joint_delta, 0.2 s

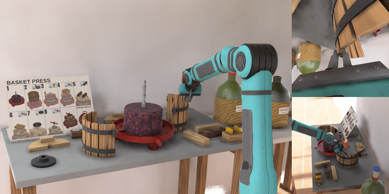R joints 19 7 104 -16 28 22, 805 -292 150, 58 -34 -74, 50 87 -1, 14. Base. Camera -639 972 660, 80 -55 -26, -56 -83 4

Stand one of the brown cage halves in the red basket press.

R508491470611521353486 B500500500
